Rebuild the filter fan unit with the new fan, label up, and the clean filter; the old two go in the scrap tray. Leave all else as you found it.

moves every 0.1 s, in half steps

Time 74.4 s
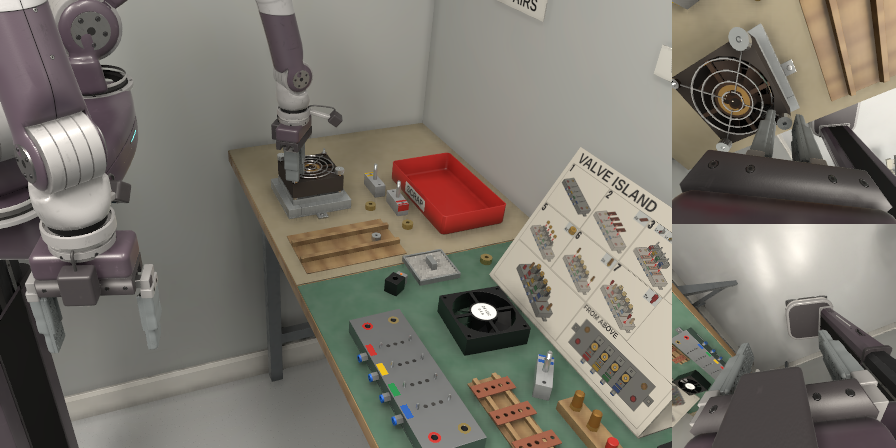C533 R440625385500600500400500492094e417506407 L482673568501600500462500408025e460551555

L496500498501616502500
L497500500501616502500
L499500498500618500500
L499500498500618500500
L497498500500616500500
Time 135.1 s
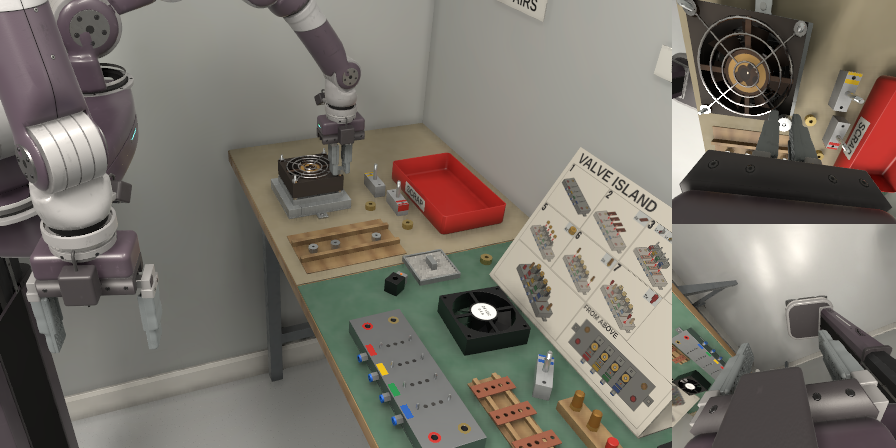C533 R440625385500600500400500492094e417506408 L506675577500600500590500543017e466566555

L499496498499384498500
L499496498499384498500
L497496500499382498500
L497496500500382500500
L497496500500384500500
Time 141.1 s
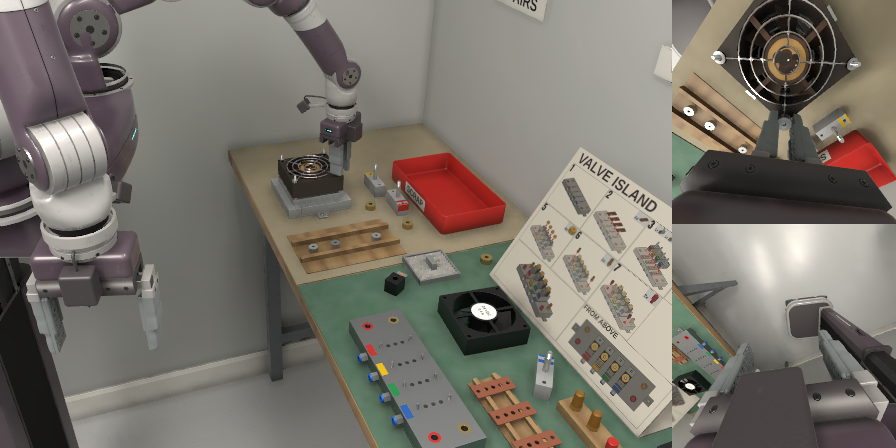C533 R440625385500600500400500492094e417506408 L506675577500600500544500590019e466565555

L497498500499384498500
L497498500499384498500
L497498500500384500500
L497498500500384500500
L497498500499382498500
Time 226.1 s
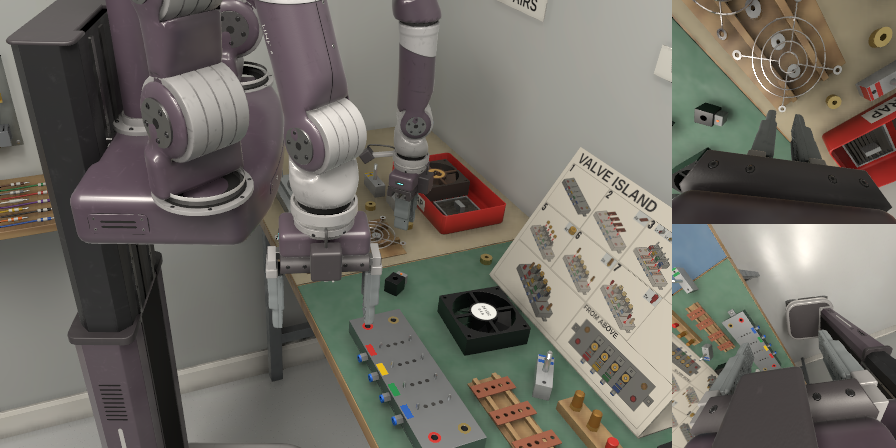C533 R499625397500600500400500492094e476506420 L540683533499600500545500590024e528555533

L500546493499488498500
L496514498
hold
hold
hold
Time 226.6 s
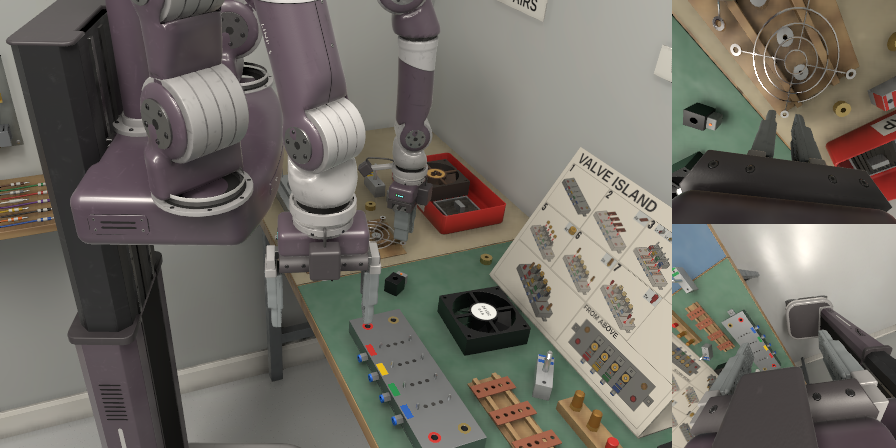C533 R499625397500600500400500492094e476506420 L540687533500600500542500591024e528561532

hold
hold
hold
L498498501
L497498502
hold
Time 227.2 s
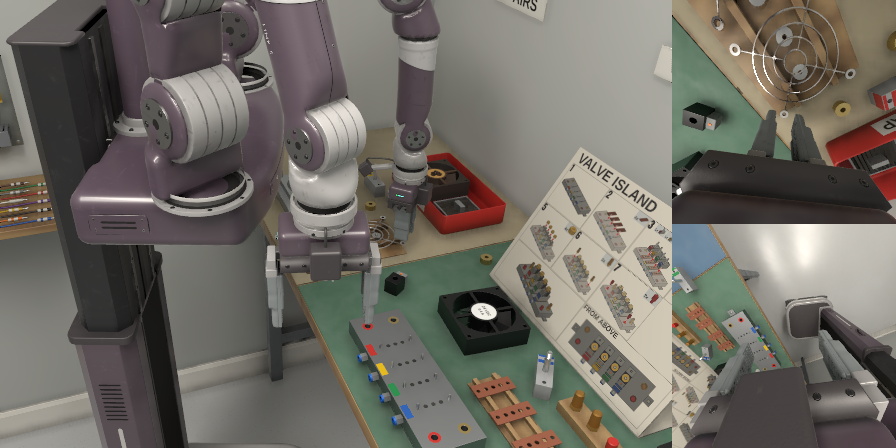C533 R499625397500600500400500492094e476506420 L540687533500600500542500591024e528561533

hold
L498498501
hold
L498502501
L498514501
Re502500499 L498526501e494530499
Re503500498 L498528501e492532499
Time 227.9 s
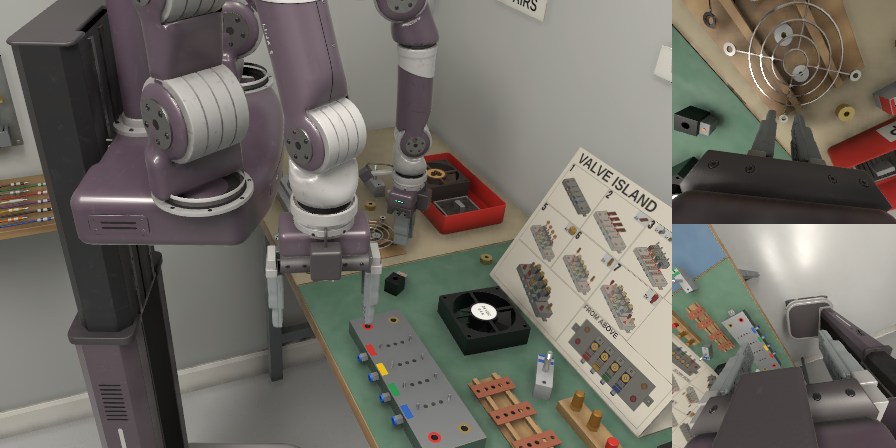C533 R499625397500600500400500492094e476506420 L540691533500600500542500591024e528564533

Re503500498 L498522501e494524499
L497512500
hold
hold
hold
hold
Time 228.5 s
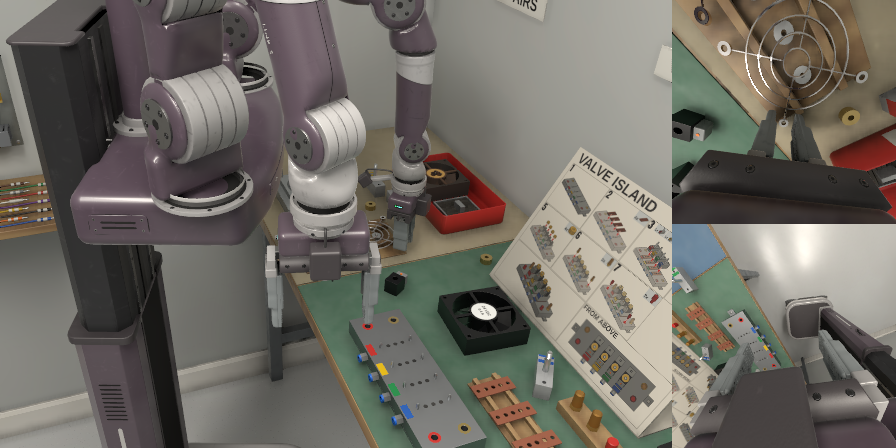C533 R499625397500600500400500492094e477506419 L540693533500600500542500591024e527567533

L498500501500500500476
hold
hold
hold
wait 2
L497480500
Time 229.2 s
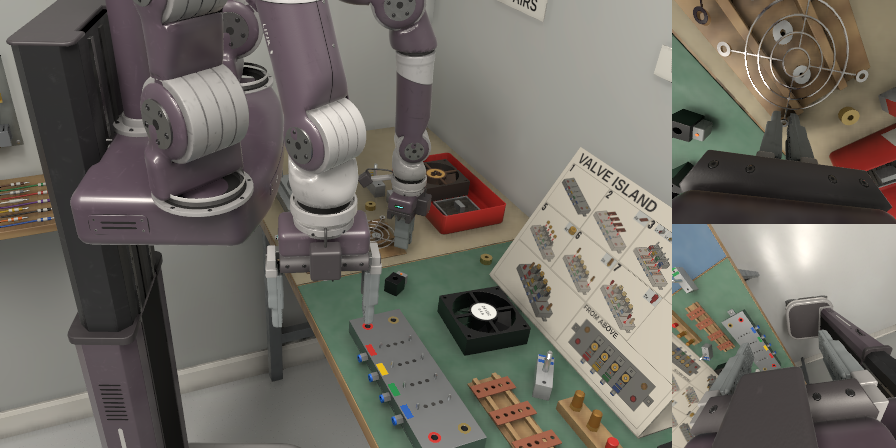C533 R499625397500600500400500492094e477506419 L540693533500600500542500591012e527567533

L497456500
L495426504
L488404514
L468410541
L449434565
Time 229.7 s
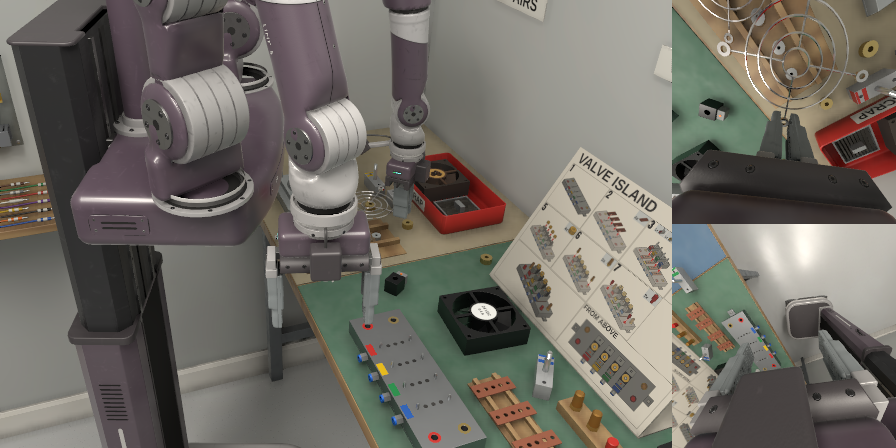C533 R499625397500600500400500492094e477506419 L537674537501600500542500591012e521549536

L438464581
Re502500499 L432486590e455484570
Re503500498 L432496593e439496572
Re503498498 L429498592e431502568
Re503498498 L429498592e434502569
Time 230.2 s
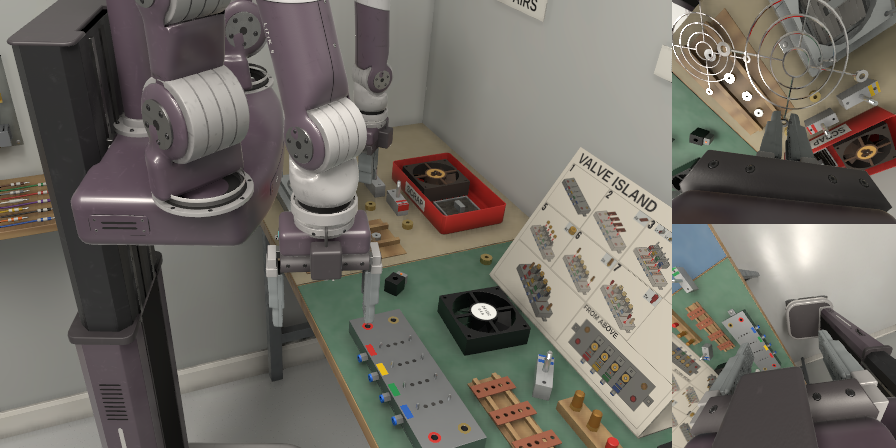C533 R499625397500600500400500492094e477506419 L519669561500600500542500591012e507543555

L429500589501502502500
L442504573
L458510551
L480506527
L494500509
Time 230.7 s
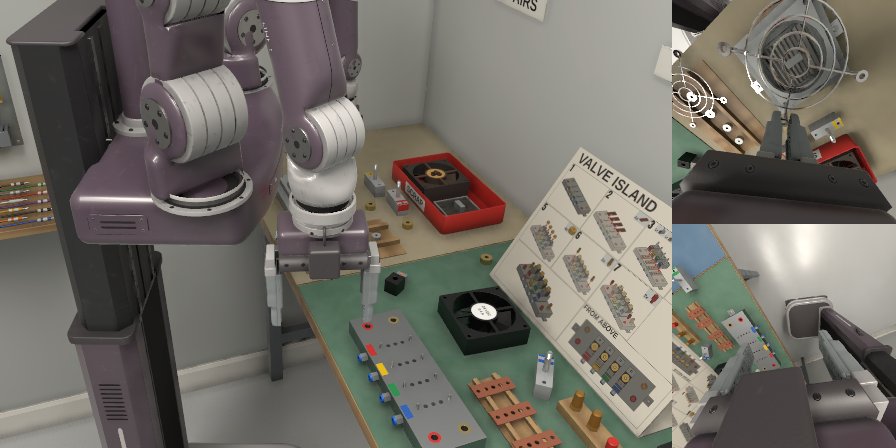C533 R499625398500600500400500492094e477506419 L506671577500600500543500591012e497545568

hold
hold
hold
hold
hold
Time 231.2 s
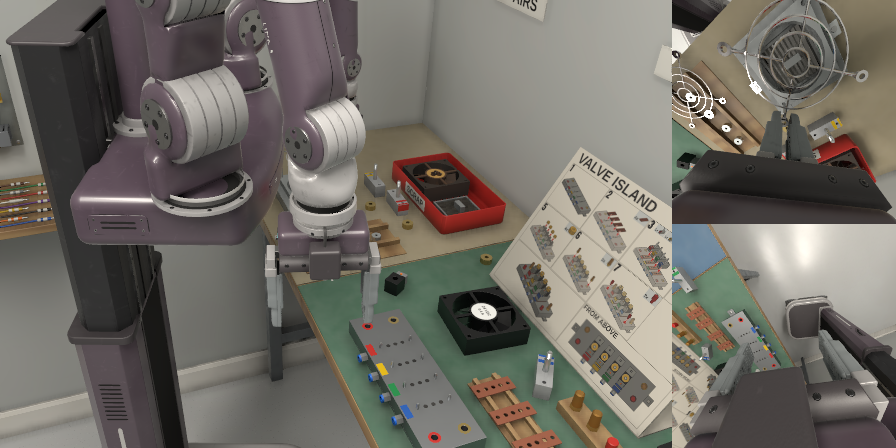C533 R499625398500600500400500492094e477506419 L506670577500600500543500590012e497545568

L500502500
L500506500
Re502500499 L499506498e495510496
L499508498e494508495
Re500502500 L500510500502498499500e495512496
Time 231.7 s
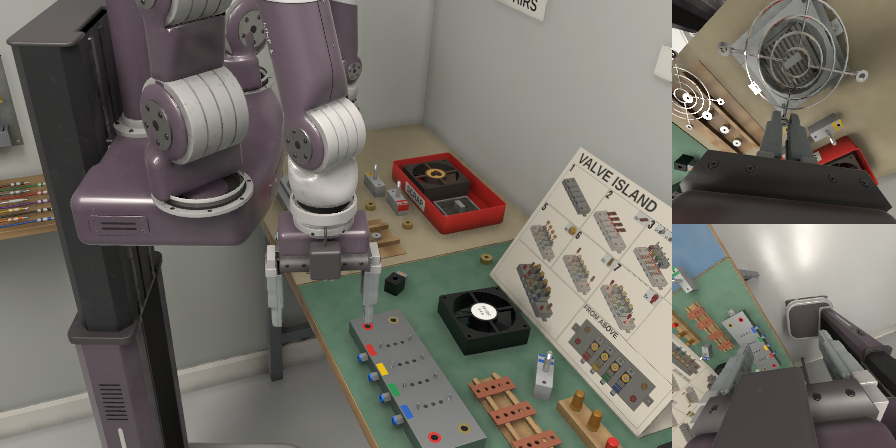C533 R499625397500600500400500492094e477506419 L506673577500600500542500591012e497547568

L497514500e499514498
Re500500500 L497512500e496514498
Re502500499 L500508500e495510496
Le498502501
hold
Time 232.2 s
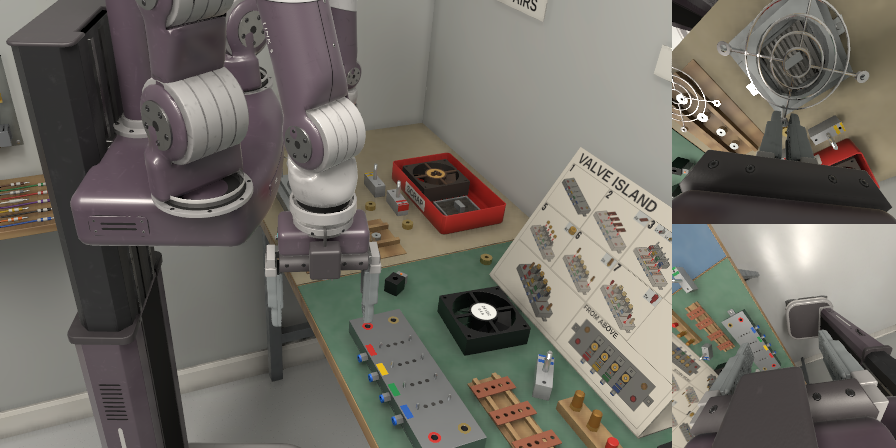C533 R499625397500600500400500492094e477505419 L506675577500600500542500591012e496550567

hold
hold
L499516498
Re502500499 L499534498e501536502
Re503500498 L498544501e497546500
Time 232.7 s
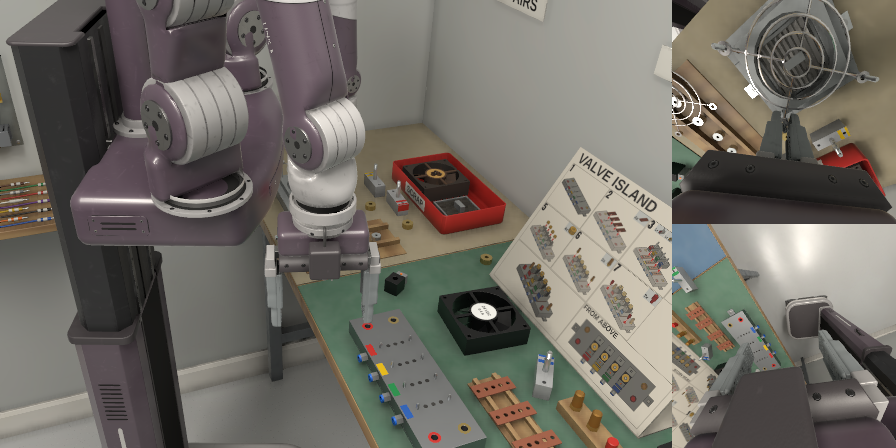C533 R499625398500600500400500492094e478505419 L506680577500600500542500591012e497553568

Re503500498 L498546501e497548500
Re503500498 L499538498e497538500
Re503500498 L499524498e496526498
hold
L500502500500500500512
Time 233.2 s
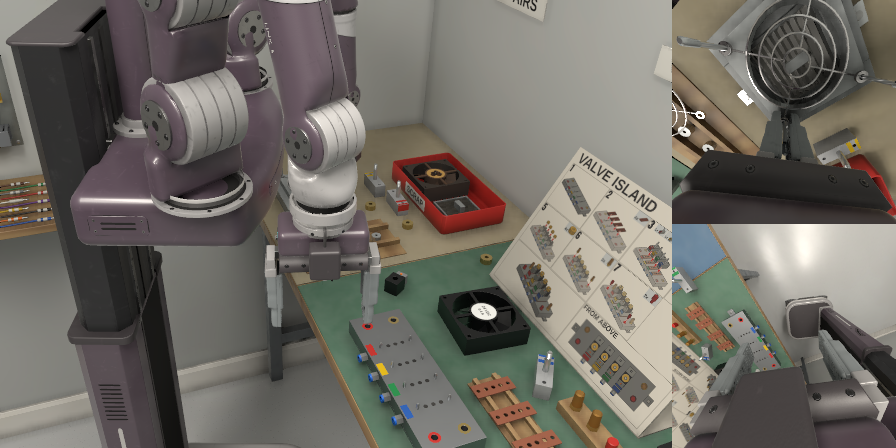C533 R499625397500600500400500492094e478505418 L506687577500600500542500591012e496562567

hold
hold
L496502498
hold
hold
hold
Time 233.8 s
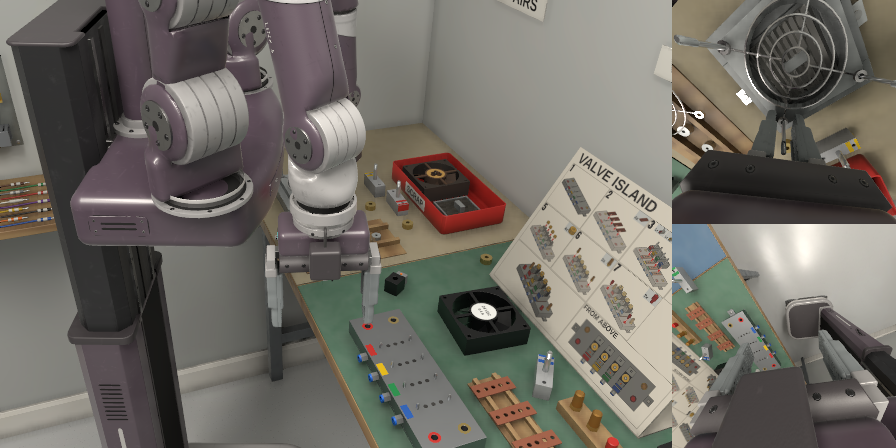C533 R499625397500600500400500492094e478505418 L506687577500600500542500591023e496562567

L498492497
L498480497
L500458500
L497442500
L497436500
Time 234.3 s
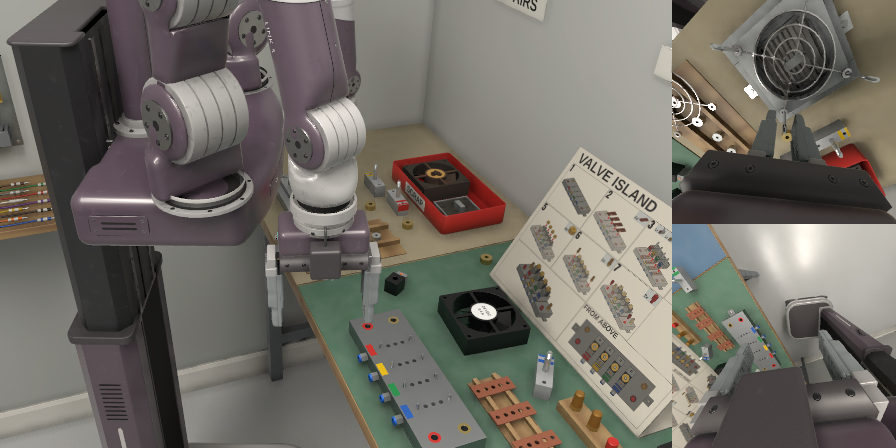C533 R499625398500600500400500492094e478505418 L506678577500600500542500591024e495554565

L502436493500500500540
L523452461500502500500
L546472427
L558488407497502500500
L561496401497502500500
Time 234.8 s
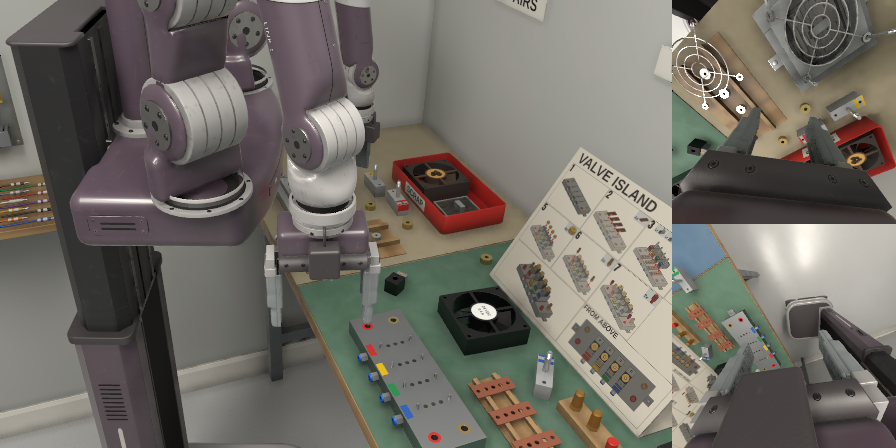C533 R499625397500600500400500492094e478505418 L516669561500600501543499590064e498545553

L558498400
L558498400497502500500
L559498402
Re502500499 L559500402497502500500e523512433
L559500402
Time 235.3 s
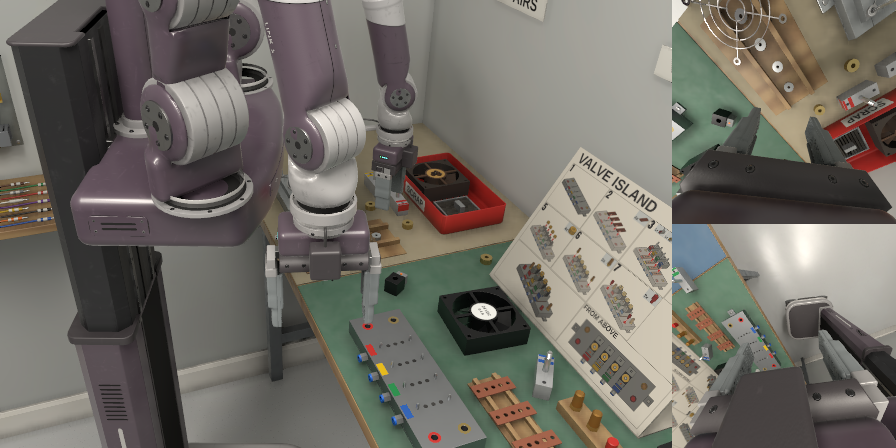C533 R499625397500600500400500492094e478505418 L533669535499600501544499590064e507546535

L558498400499504498500
L558498400
L558500400
L558498403496502498500
L558498403
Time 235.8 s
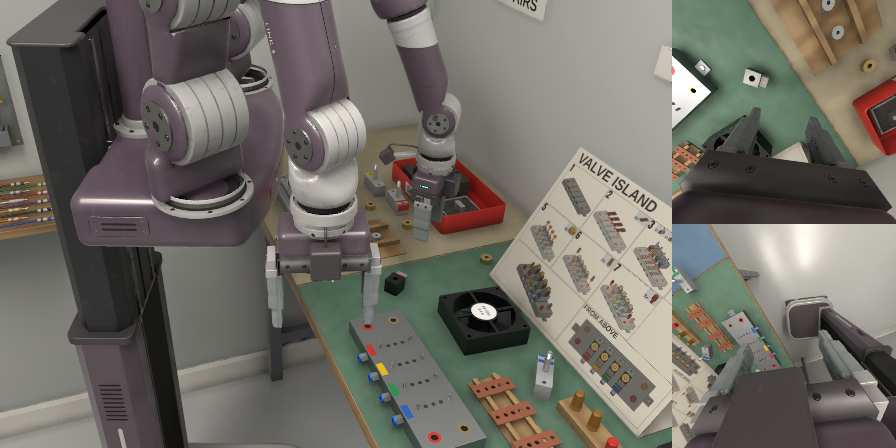C533 R499625397500600500400500492094e478505418 L549669508500600501546499589064e514551518

L559498402497502500500
L558498403
L558502403
L557508406
L552528412
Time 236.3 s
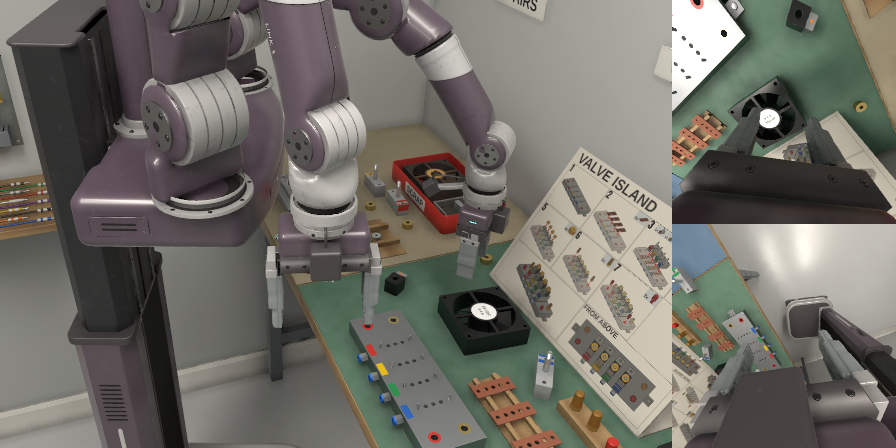C533 R499625397500600500400500492094e478505418 L566670482500600501547499588064e520562503

L544550425
L527558453
L512550479
L504528495
hold
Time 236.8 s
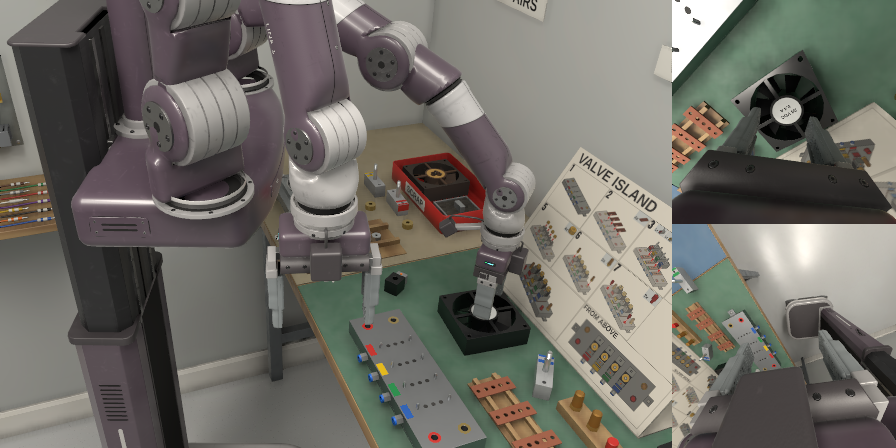C533 R499625397500600500400500492094e478505418 L571682473500600501547500588064e524580497

hold
hold
hold
hold
hold
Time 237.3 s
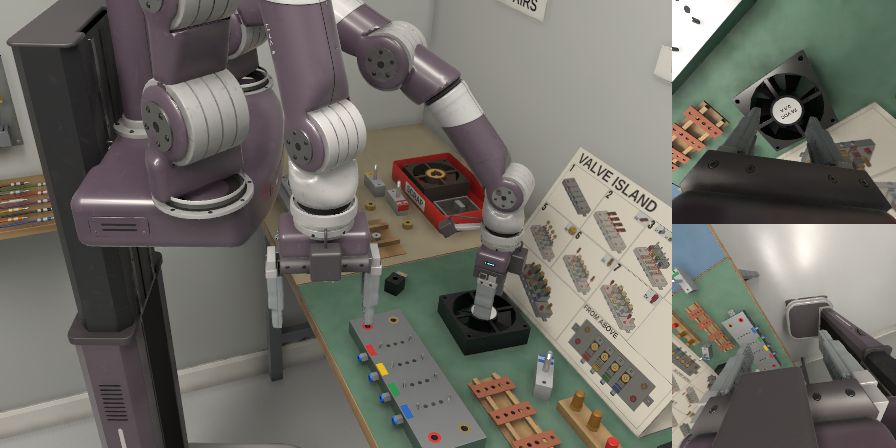C533 R499625397500600500400500492094e478505418 L571682473500600500547500588064e524580497

L496516508500504500500
L494532512500506500500
L496532508
L498524504499502498500
L497512502
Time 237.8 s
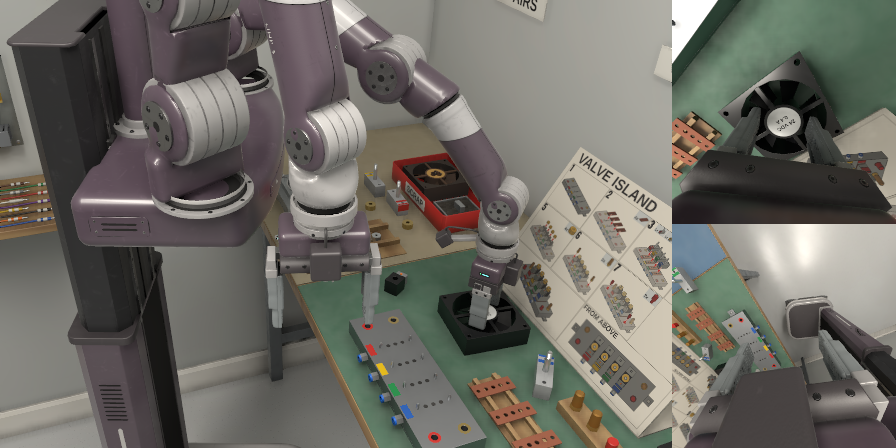C533 R499625397500600500400500492094e478505418 L571689475500600500550500587064e524585497

hold
hold
hold
L498498501500500500460
L498498501500500500460
L498498501500500500460
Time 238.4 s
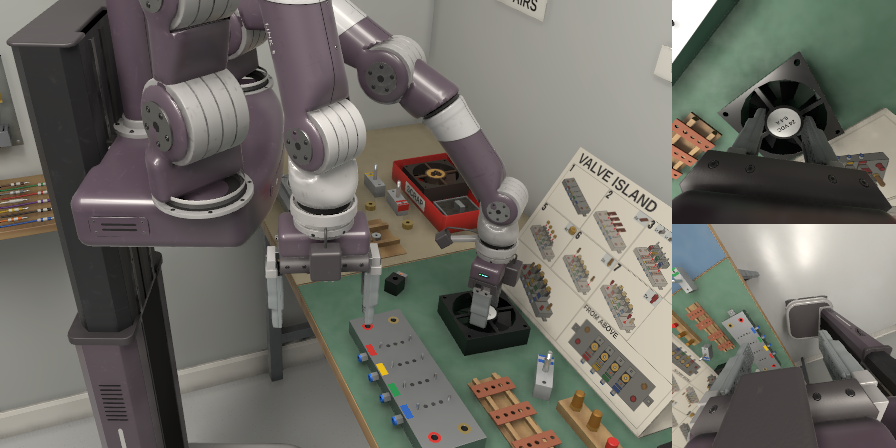C533 R499625397500600500400500492094e478505418 L571689475500600500550500587051e524586497

L498498501500500500490
L500498503500500500490
L500498503500500500490
hold
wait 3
L498488501
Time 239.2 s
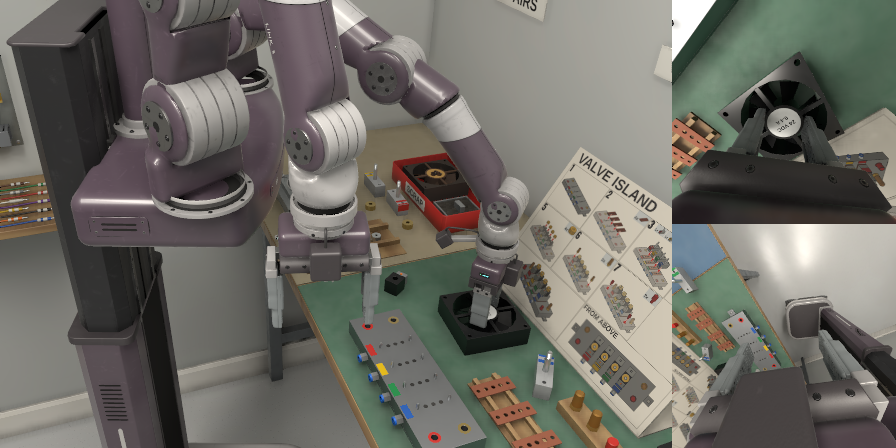C533 R499625397500600500400500492094e478505418 L571689475500600500550500587051e524586498

L498474501
L498454501
L497436502
L497428502
L494428505
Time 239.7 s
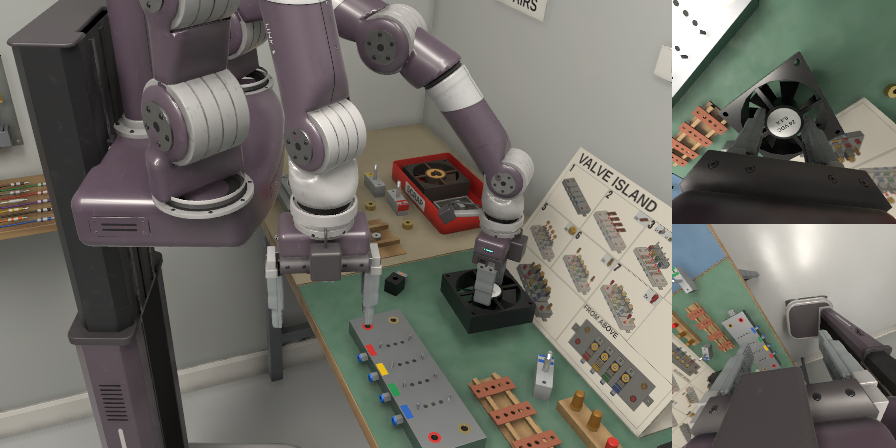C533 R499625397500600500400500492094e478505418 L571675475501600500550500587051e523574498

L482422523
L466420548
L448444571
L437474586
L433490594501498502500
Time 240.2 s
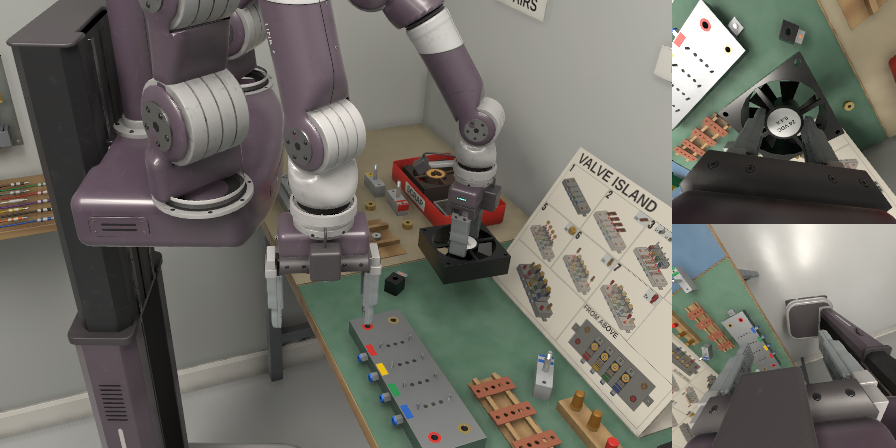C533 R499625397500600500400500492094e478505418 L559662491501600500550500587051e517553506

L431496595
L430498594501498502500
L430498594
L432498593501496502500
L430498594
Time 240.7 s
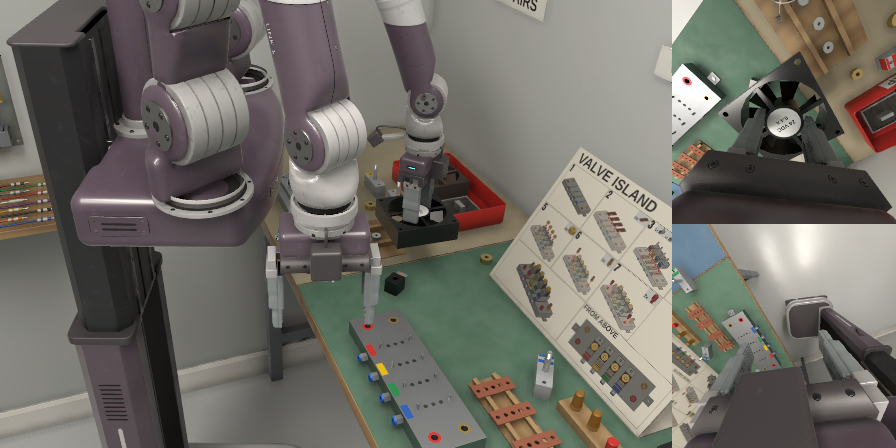C533 R499625397500600500400500492094e478505418 L540662516501600499548500588051e509543520

L430498594501498502500
L430498594501498502500e469486555
L430498594501496502500e464488556
L430498594
L430498594503498500500
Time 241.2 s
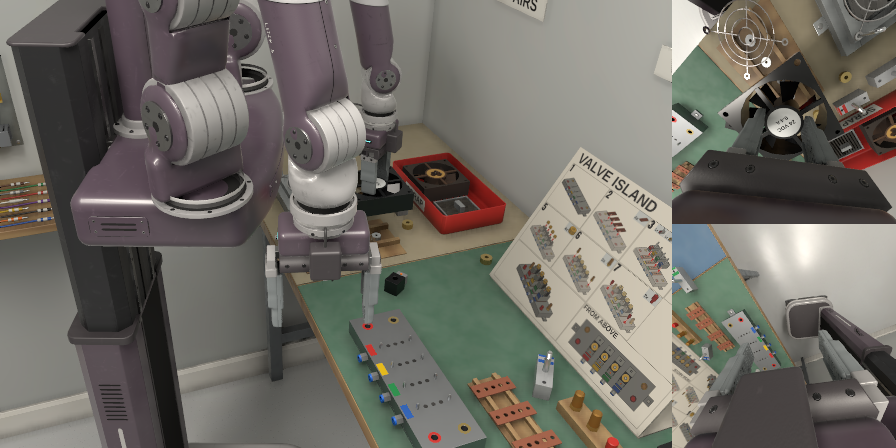C533 R499625397500600500400500492094e478505418 L522662541500600499546501589051e500539536

L430498594503498500500
L430498594501496502500
L430498594
L430498594503498500500
L429498592
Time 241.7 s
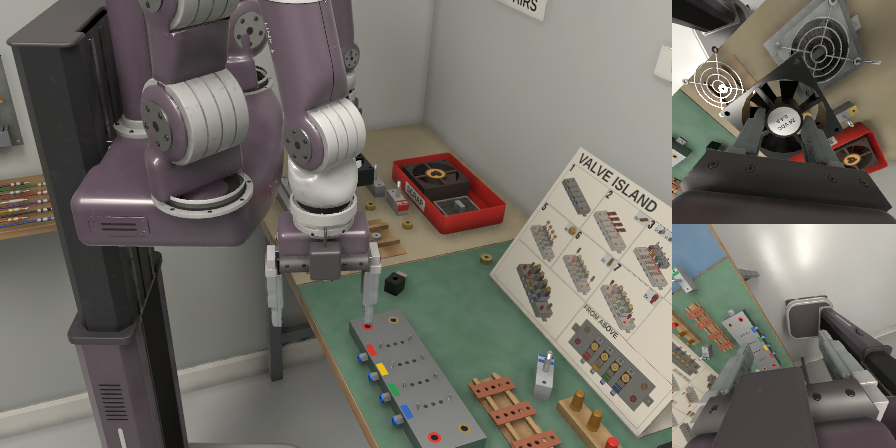C533 R499625397500600500400500492094e478505418 L503662566501600499544500590051e490537553

L429498592502496503500
L432500590
L447504569
L463508547503498500500
L481504524
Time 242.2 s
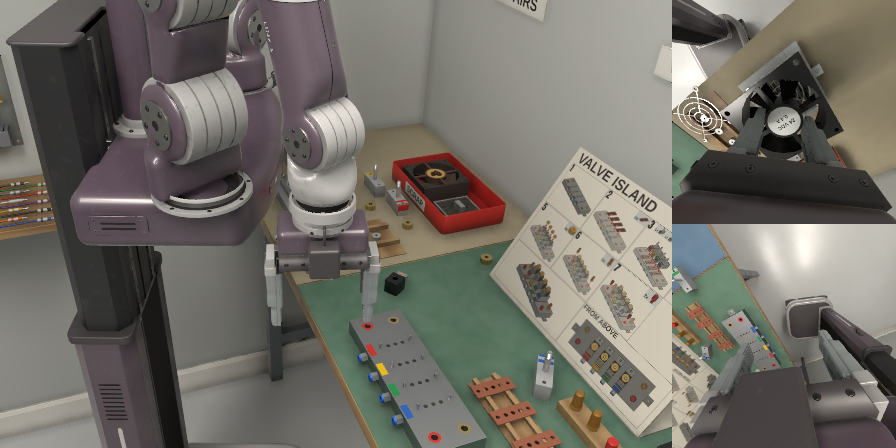C533 R499625398500600500400500492094e478505418 L489663585501600500542500591051e480539566

hold
L500498500
hold
hold
hold
hold
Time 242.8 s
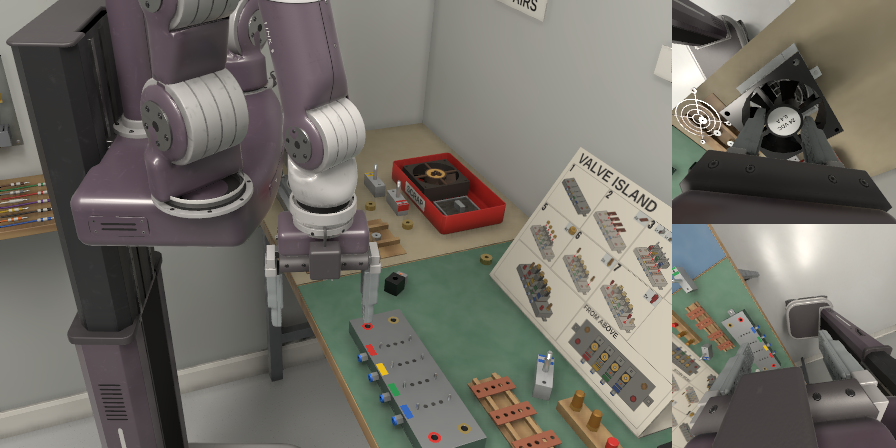C533 R499625398500600500400500492094e478505418 L489663585500600500542500591051e479539567

hold
hold
L502496499
hold
hold
L499498498
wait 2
L499496498500502500500
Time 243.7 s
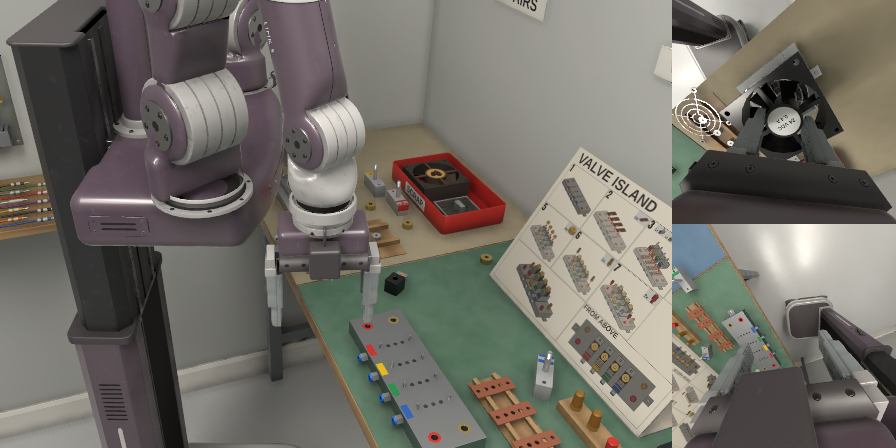C533 R499625398500600500400500492094e478505418 L489663585500600500542500591051e480539567

L500498497500504500500
L502504499
L500508500
L499510498
L499510498
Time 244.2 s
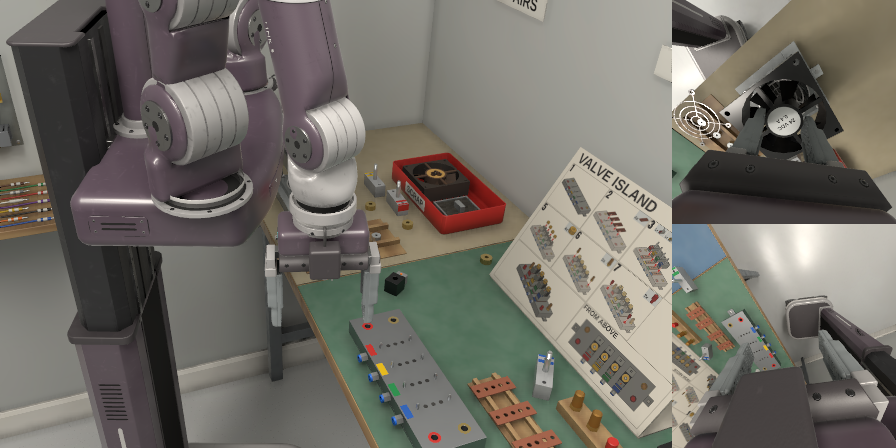C533 R499625398500600500400500492094e478505418 L490666585500600500543500590051e480541568

hold
hold
hold
L499512498
Re502500499 L499530498e504530509
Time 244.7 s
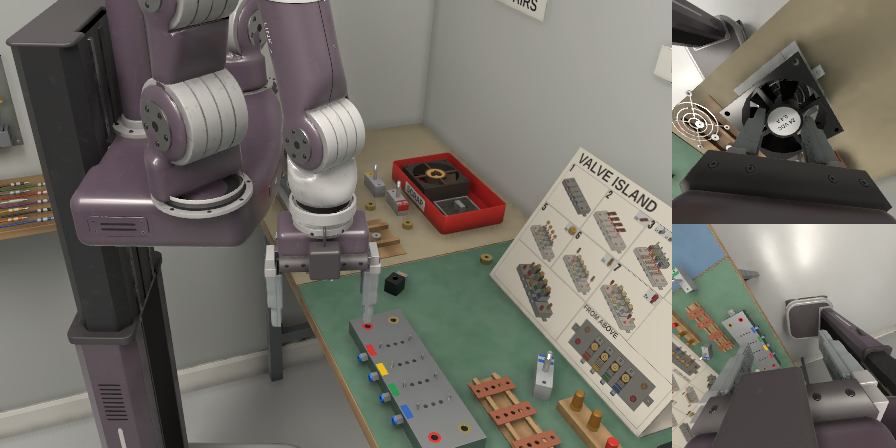C533 R499625397500600500400500492094e478505418 L490669584500600500543500590051e481543569

L500540500e507540512
Re502498499 L500544500e509542516
L499534498e508530514
L499518498500500500500e504518509
Re498502501 L499506498e500510500
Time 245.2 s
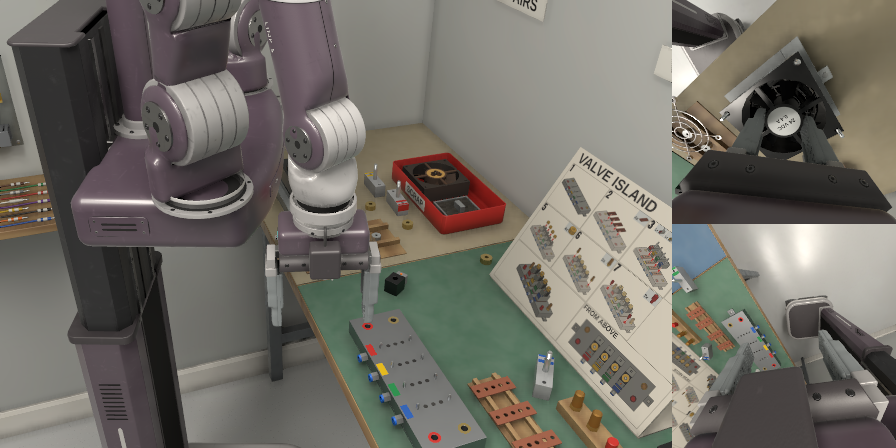C533 R499625398500600500400500492094e478505418 L490678585500600500543500590051e483552572

L499500498500500500513
hold
hold
hold
hold
hold
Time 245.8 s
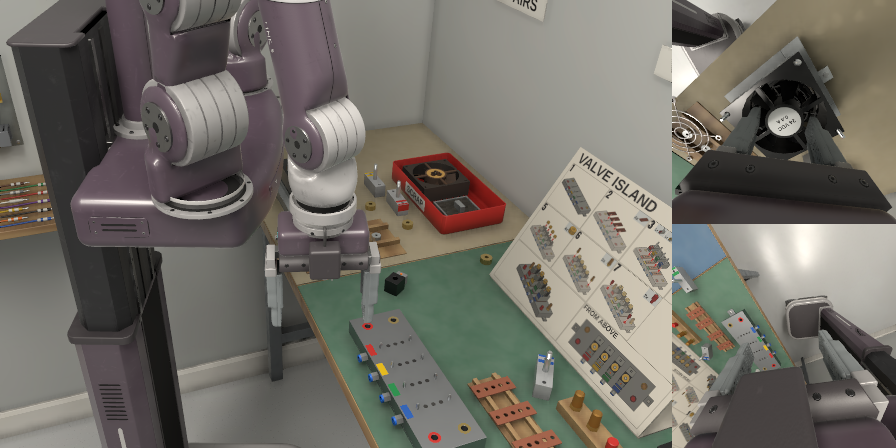C533 R499625398500600500400500492094e478505418 L490678584500600500543500590064e483552572

Re512492489 L500488500
L500472500
L500450500502498499500
L499436498
L497444500500498500500
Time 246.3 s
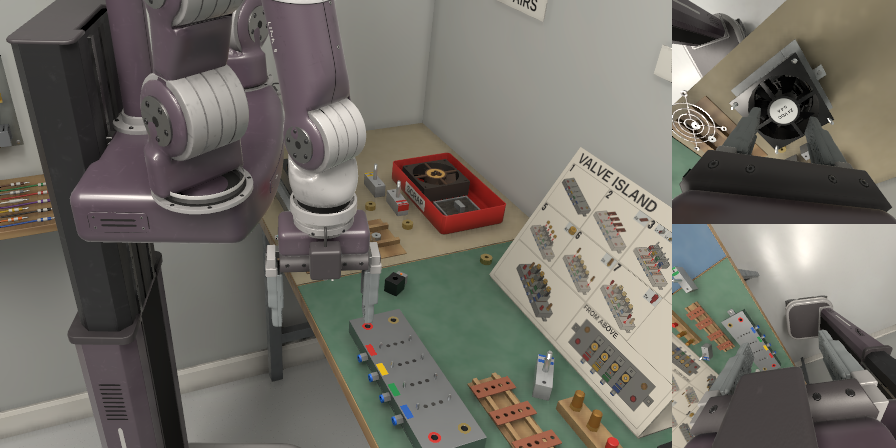C533 R499625398500600500400500492094e480504417 L490668585500600501543499591064e481543569

L497466500
L498484501
hold
hold
hold
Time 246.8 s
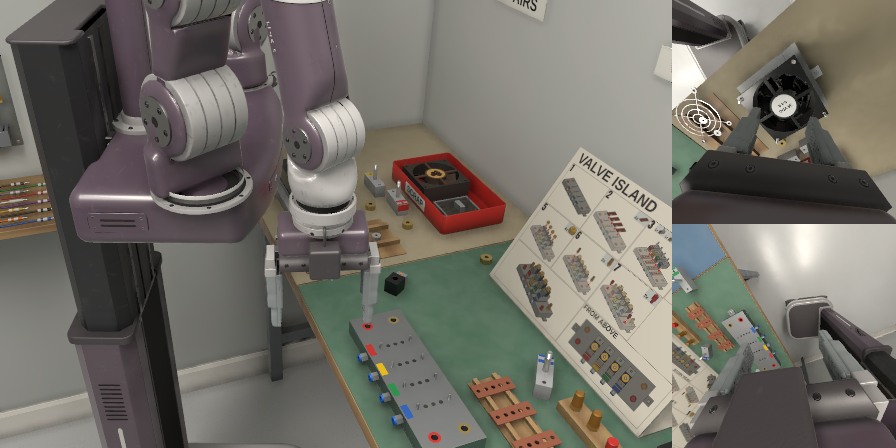C533 R499625398500600500400500492094e479504417 L489664585500600500542500591064e480540567

hold
L500498500
L503498500 B499500500
L506500501 B497499500
L507500502 B496499500
L508498501 B495499500
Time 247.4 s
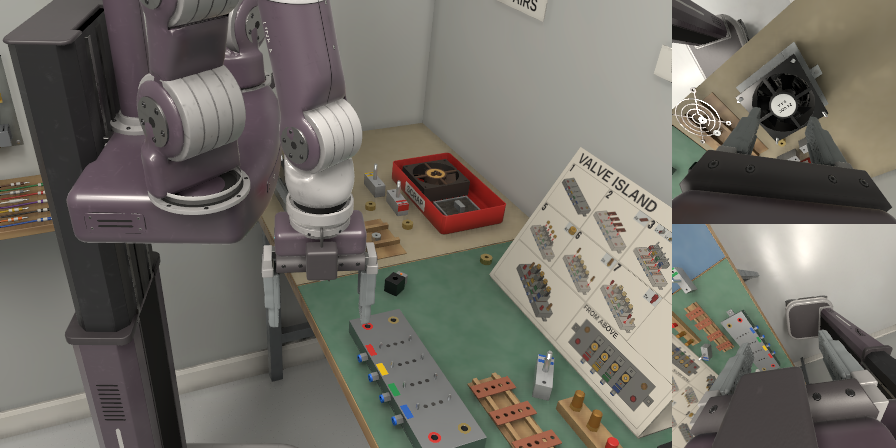C533 R498625397500600500400500492094e478504416 L490664585500600500542500591064e479540567

L510498500 B494499500
L511498502 B493499500
L514498502 B493499500
L517500503 B492498500
L518500504 B491498500
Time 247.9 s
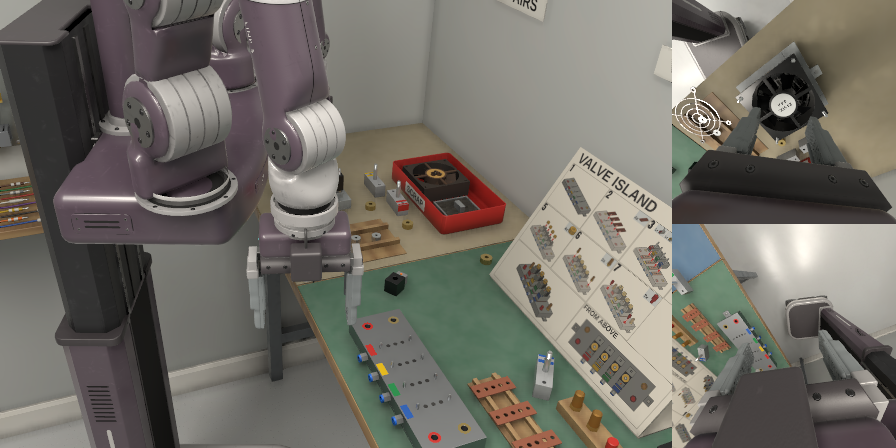C533 R494625396500600500400500492094e475504416 L490664585500600500542500591064e478540566

L520498503 B490498500
L521498505 B489498499
L524498505 B488497499
L525498504 B487497500
L526498505 B486497500
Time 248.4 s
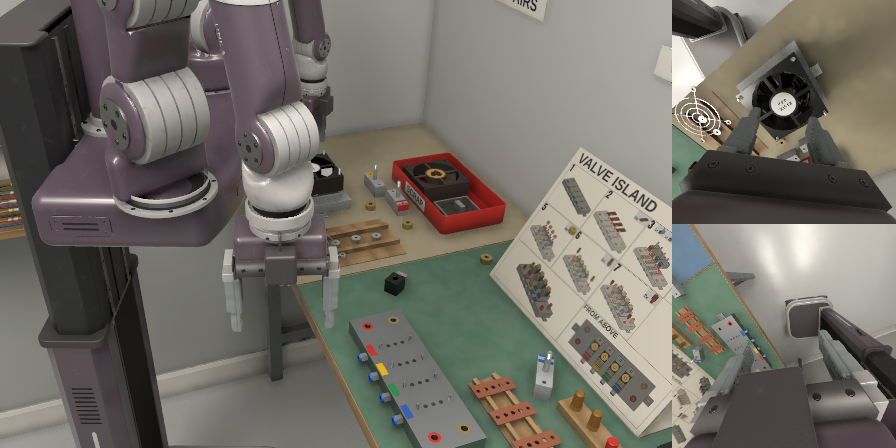C533 R487625395500600500400500492094e468504414 L490664585500600500542500591064e475541565

L526498505 B486497500
L526498505 B486497500
L528500504 B485497500
L532500506 B485497500
L532498506 B485497500
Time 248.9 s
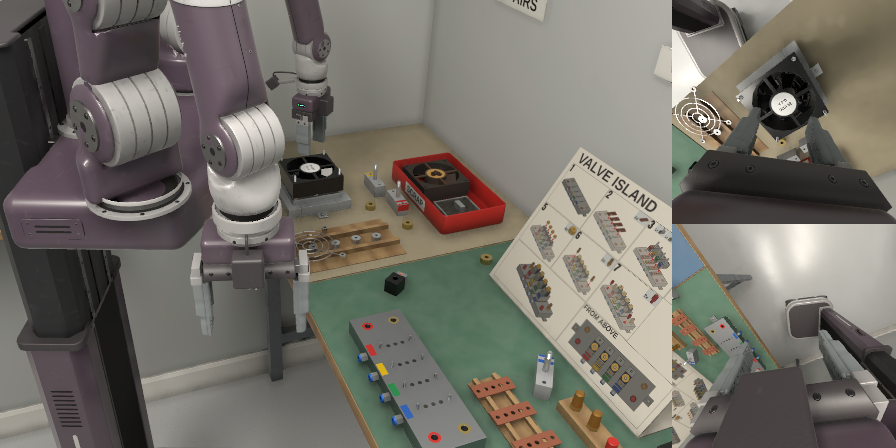C533 R479625393500600500400500492094e460504412 L490664585500600500542500591064e472543563

L532498506 B484497499
L531498505 B484497499
L532498506 B484497500
L532500506 B483497500
L533498508 B483496500
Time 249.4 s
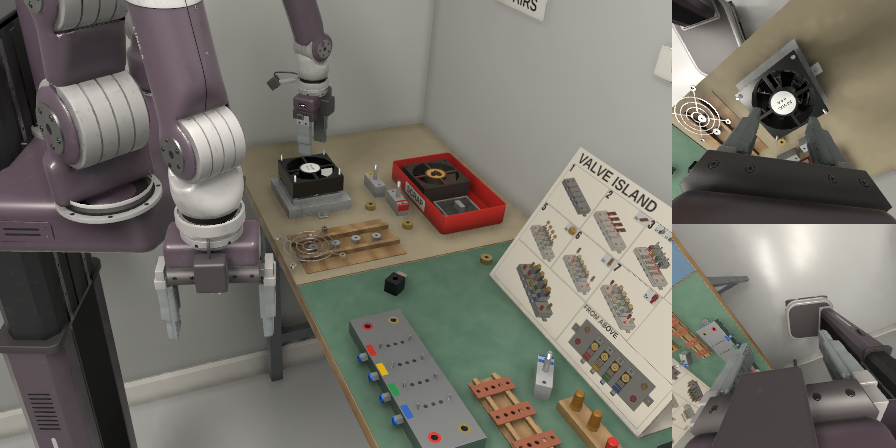C533 R470625391500600500400500493094e451504411 L491664585500600500542500591064e468545561

L532498506 B484496500
L531498505 B484497500
L532498504 B483497500
L532498506 B484497500
L530498507 B485497499
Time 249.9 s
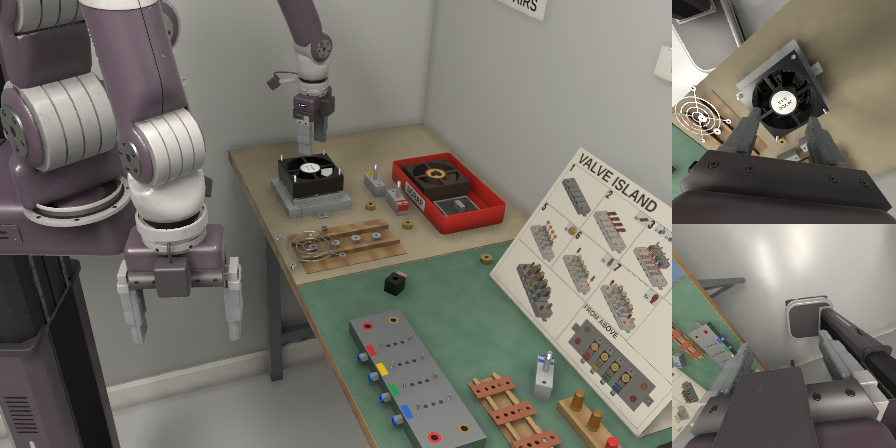C533 R461625389500600500400500493094e442504409 L491664584500600500542500591064e464548560

L530498507 B485497499
L529500506 B485497500
L528498504 B485497500
L528498504 B486497500
L525498504 B487497500
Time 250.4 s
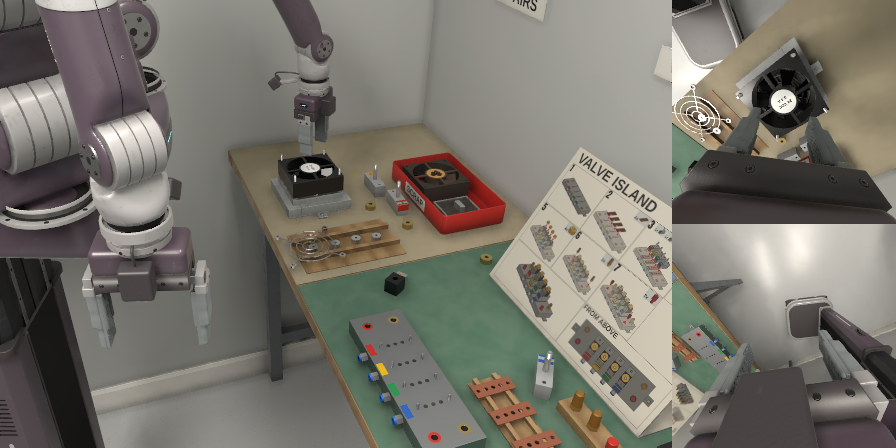C533 R453625387500600500400500493094e434504407 L491664584500600500542500591064e460550558

L524498505 B487497500
L524498505 B488497500
L521498505 B489498500
L520498503 B489498499
L520500503 B490498499
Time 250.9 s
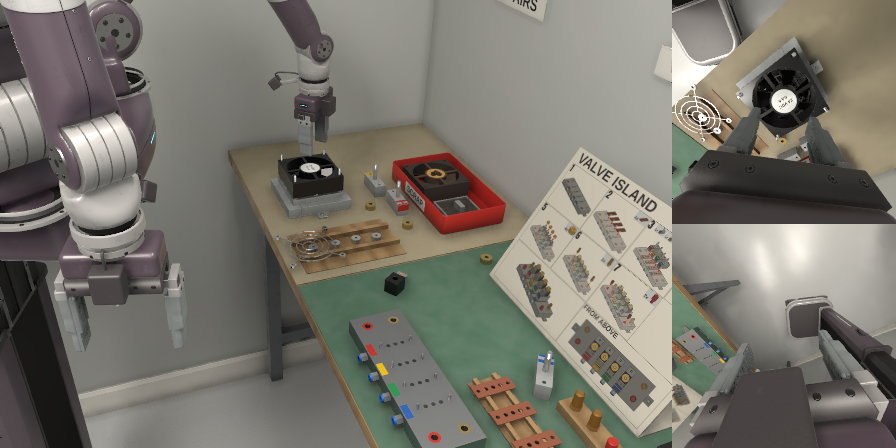C533 R446625386500600500400500493094e427504405 L492664584500600500543500590064e456553557

L515498504 B491498500
L514498502 B492498500
L514498502 B493499500
L510498500 B494499500
L508498501 B495499500
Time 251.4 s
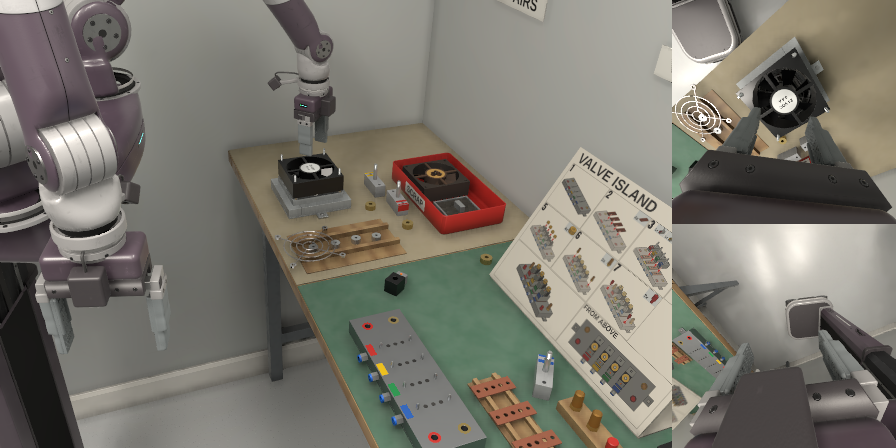C533 R442625385500600500400500493094e423504404 L491664584500600500543500590064e454555556

L507498502 B497499500
L506498501 B497499500
hold
hold
hold
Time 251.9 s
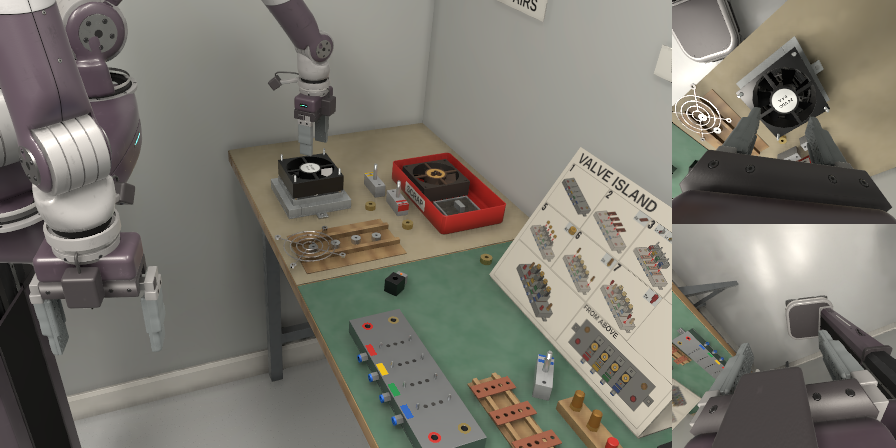C533 R441625385500600500400500493094e421504404 L492664584500600500543500590064e454555556

hold
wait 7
L497498500
hold
hold
L507498462500500500460
